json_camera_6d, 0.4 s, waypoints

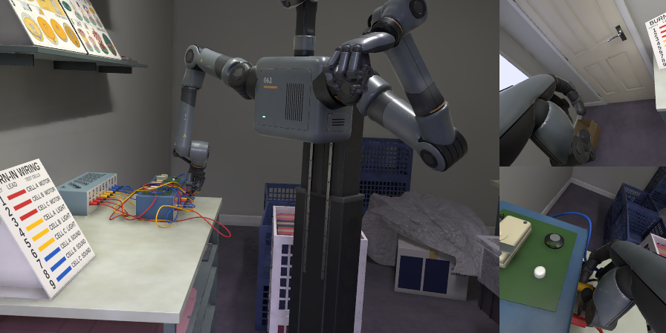R -251 110 2120, -33 94 11, 18 -5 98, 0, tips 14 41 106, 25 61 110, 6 45 65, -13 42 58. L 193 -150 1051, -21 98 4, 79 14 59, 10, tips 18 -28 107, 26 -65 109, 6 -44 75, -13 -40 67. Base. Camera 1307, 4 -99 -16
{"right": {"position": [-0.251, 0.110, 2.120], "rotation": [-0.928, -0.343, 0.148, 0.177, -0.055, 0.983], "gripper": 0.000, "thumb": [0.014, 0.041, 0.106], "index": [0.025, 0.061, 0.110], "middle": [0.006, 0.045, 0.065], "ring": [-0.013, 0.042, 0.058]}, "left": {"position": [0.193, -0.150, 1.051], "rotation": [-0.573, -0.153, 0.805, 0.793, 0.143, 0.592], "gripper": 0.010, "thumb": [0.018, -0.028, 0.107], "index": [0.026, -0.065, 0.109], "middle": [0.006, -0.044, 0.075], "ring": [-0.013, -0.040, 0.067]}, "base": [0.000, 0.000, 0.000]}

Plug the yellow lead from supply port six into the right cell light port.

{"right": {"position": [-0.259, 0.112, 2.117], "rotation": [-0.929, -0.343, 0.139, 0.166, -0.052, 0.985], "gripper": 0.000, "thumb": [0.021, 0.059, 0.096], "index": [0.023, 0.040, 0.096], "middle": [0.006, 0.045, 0.064], "ring": [-0.013, 0.043, 0.057]}, "left": {"position": [0.190, -0.149, 1.050], "rotation": [-0.573, -0.153, 0.805, 0.793, 0.141, 0.592], "gripper": 0.010, "thumb": [0.017, -0.028, 0.107], "index": [0.025, -0.065, 0.108], "middle": [0.006, -0.044, 0.074], "ring": [-0.013, -0.040, 0.066]}, "base": [0.000, 0.000, 0.000]}
